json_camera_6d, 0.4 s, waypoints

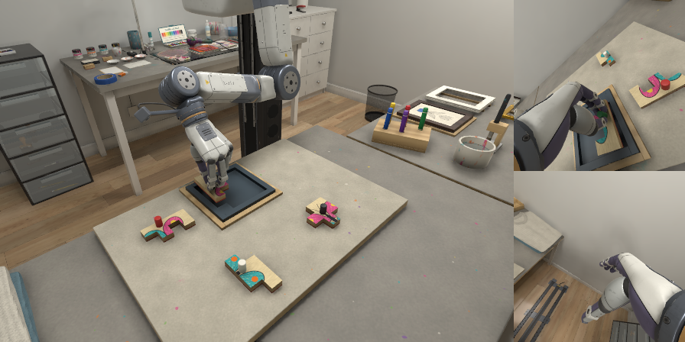R -484 -483 592, 2 82 57, -75 39 -54, 96, tips 15 -12 123, 21 106 124, 4 106 125, -13 107 122, -28 104 102. L -106 25 719, 2 82 57, -68 -41 61, 6, tips 14 -34 124, 24 -55 125, 6 -56 125, -10 -43 56, -22 -42 51. Camera 509, -2 -82 -57
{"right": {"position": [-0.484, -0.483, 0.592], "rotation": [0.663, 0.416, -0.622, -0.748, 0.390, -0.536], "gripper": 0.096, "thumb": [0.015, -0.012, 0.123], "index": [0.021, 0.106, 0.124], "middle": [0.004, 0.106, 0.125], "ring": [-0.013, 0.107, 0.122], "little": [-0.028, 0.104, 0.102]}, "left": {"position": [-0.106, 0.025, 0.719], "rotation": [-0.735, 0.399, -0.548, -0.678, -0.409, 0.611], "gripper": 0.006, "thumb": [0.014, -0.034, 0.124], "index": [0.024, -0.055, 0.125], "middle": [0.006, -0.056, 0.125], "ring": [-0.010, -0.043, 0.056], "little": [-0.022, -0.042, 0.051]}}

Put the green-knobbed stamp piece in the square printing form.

{"right": {"position": [-0.484, -0.483, 0.592], "rotation": [0.663, 0.416, -0.622, -0.748, 0.390, -0.536], "gripper": 0.096, "thumb": [0.015, -0.012, 0.123], "index": [0.021, 0.106, 0.124], "middle": [0.004, 0.106, 0.125], "ring": [-0.013, 0.107, 0.122], "little": [-0.028, 0.104, 0.102]}, "left": {"position": [-0.105, 0.027, 0.720], "rotation": [-0.723, 0.396, -0.565, -0.690, -0.402, 0.602], "gripper": 0.000, "thumb": [0.015, -0.046, 0.121], "index": [0.022, -0.050, 0.123], "middle": [0.005, -0.050, 0.122], "ring": [-0.010, -0.043, 0.056], "little": [-0.022, -0.042, 0.050]}}
